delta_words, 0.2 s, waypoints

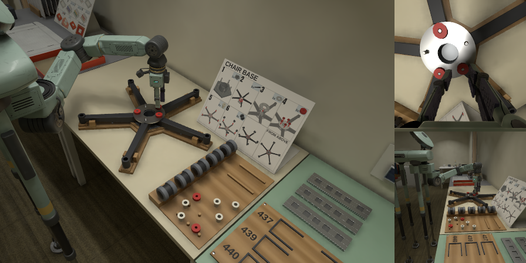R -125 725 1021, 0 100 0, 6 0 100, 36. Base. Camera 828, 4 66 75, 100 -6 0

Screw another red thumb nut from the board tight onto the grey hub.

R right 13 up 11 near 33 ccw 12
